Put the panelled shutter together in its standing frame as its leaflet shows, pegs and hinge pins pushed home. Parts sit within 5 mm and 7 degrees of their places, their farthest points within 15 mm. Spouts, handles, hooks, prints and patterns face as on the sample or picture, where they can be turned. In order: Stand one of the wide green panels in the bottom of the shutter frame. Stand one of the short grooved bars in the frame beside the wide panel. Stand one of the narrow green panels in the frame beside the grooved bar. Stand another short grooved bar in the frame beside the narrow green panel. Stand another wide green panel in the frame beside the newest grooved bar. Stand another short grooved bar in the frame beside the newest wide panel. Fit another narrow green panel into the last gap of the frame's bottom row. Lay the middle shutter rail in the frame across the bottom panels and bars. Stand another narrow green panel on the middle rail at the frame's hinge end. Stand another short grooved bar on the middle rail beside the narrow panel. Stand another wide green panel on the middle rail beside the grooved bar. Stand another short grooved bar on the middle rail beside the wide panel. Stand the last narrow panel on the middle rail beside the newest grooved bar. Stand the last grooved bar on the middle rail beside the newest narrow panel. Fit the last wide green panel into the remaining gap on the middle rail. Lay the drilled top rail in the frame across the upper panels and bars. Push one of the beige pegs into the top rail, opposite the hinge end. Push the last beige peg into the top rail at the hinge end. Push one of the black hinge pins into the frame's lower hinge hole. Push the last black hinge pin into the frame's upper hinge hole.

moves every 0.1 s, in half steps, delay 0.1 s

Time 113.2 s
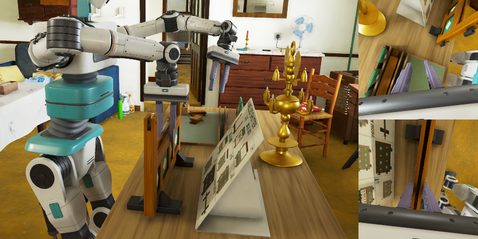C517 R492603525501600500401501515025e432522482 L541586625483590460409470471036e493521696

L575538516507530479500
L575538516509530479500
L575536514509530477500
L573536512507528479500
L563534510504524482500
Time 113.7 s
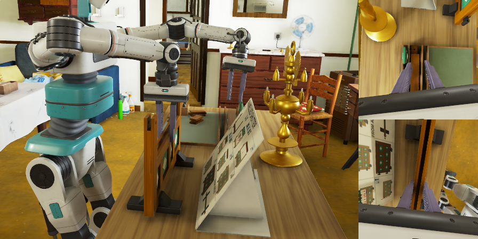C517 R492603525501600500401501515025e432522482 L561596629491595470401490498036e499528680

L548534506504518486500
L528534500503510490500
L513532494
L507520495
hold
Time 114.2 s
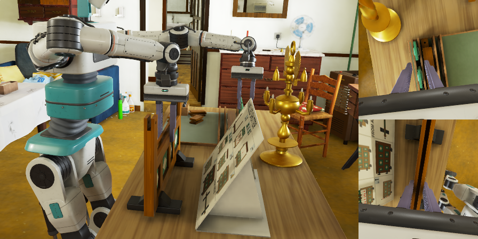C517 R492603525501600500401501515025e432522482 L571605631496597474401500513036e502536668

hold
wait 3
L502502498
hold
hold
hold
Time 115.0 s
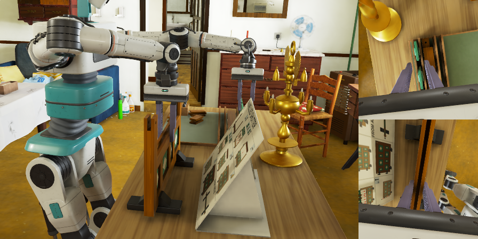C517 R492603525501600500401501515025e432522482 L572606630497597474401500512036e502537667

L503520494
L501538490
L500550488
L502552488
L501546490
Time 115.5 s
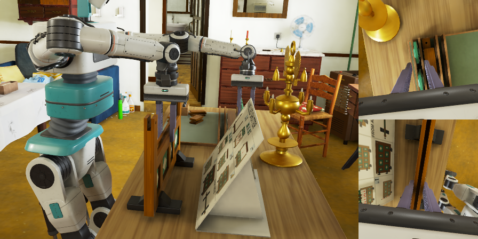C517 R492603525501600500401501515025e432522482 L571614629497597474401500512036e502540666

L501530490
L503514494
L502506498
hold
hold
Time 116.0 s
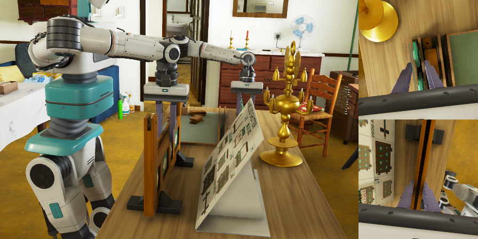C517 R492603525501600500401501515025e432522482 L571620627497597474401500512036e502545663

R496512501
R499502504502500502523 L502502498502500500464
R499500504
hold
hold
L500500502
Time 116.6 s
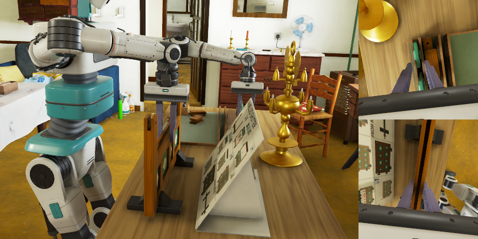C517 R492603526500600500401500515033e432522482 L572620627497597475401500512026e502545662

R500500500500500500500
R500498500 L500498500
R500484500 L500486500
R502468500 L500472500
R507454507504500501500 L500458500
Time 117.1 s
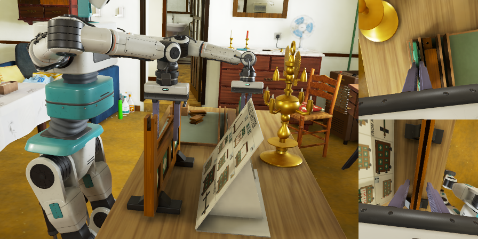C517 R492601526500600500401500515048e432522482 L572618627497597475401500512006e502544663

R515448520508502499500 L500450500
R537450543518504498500 L498444498
R552456561527504497490e531488522 L494438497
R561460573531504498500 L478440487
R564456577533504496500 L453448476500502502500
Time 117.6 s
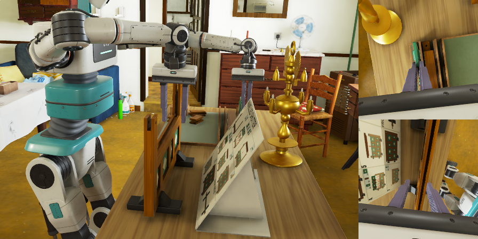C517 R499588535501599513402499517048e435518485 L571604627497597475401500512006e502536666

R564456577535506497500 L432452467502506502500e487442553
R565454575535506497500 L420452461501506504500e485442540
R563454573533506496500 L415452456503506504500
R561458571531506496500 L415454454503506504500
R550468561527504496500 L418458447501506504500
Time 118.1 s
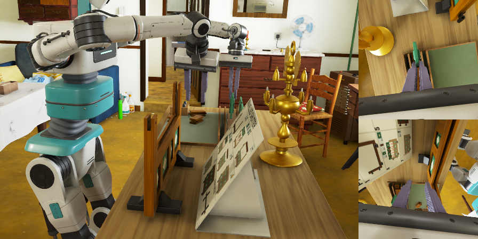C517 R517575556504590543402494521038e447520494 L553590617495597477401499516006e498520679

R540478548521504497500 L424466437501506506500
R524496533512502498500 L432478422503506506500
R511512522 L445490414503506504500
R503512510 L459500414502504502500
R499504504 L472508422502504502500
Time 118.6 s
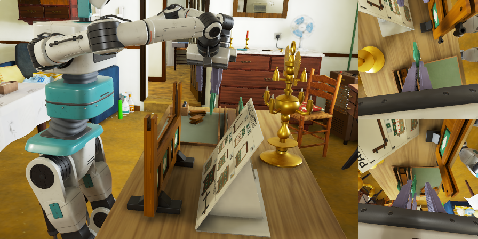C517 R526571568507582557403493522038e453523499 L534582599490598481402494521006e496513672

L482508441
L489506462500502502500e499500466
L496504483
hold
hold
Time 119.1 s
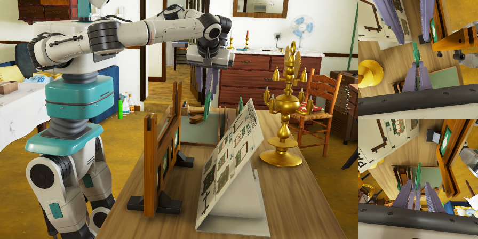C517 R526572568507582557403493522038e453523499 L529584585488598482403492523006e497514660

L500500500
hold
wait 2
L498498502
hold
hold
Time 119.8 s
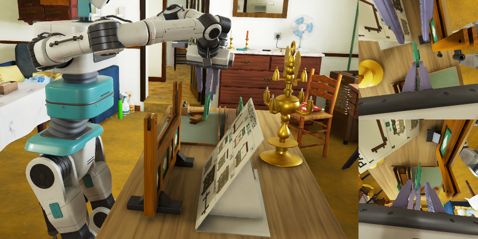C517 R526572568507582557403493522038e453523499 L529584585488598482403492523006e497514660

hold
R501512506
R502524514
R504532519500502500500
R503534521
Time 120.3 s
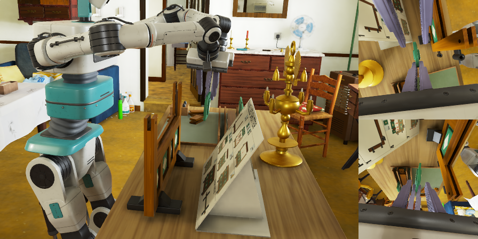C517 R526575571507582557403493523038e454524499 L529584585488598482403492523006e497514660

R503536521
R503534523
R504530519
R502522514
R501514508
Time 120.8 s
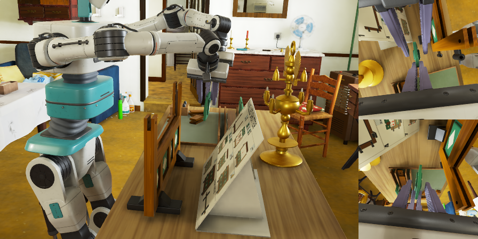C517 R527584576508582557403493523038e456528501 L529584585488598482403492523006e497514660

hold
hold
R500498498500500500462
hold
hold
R500500500
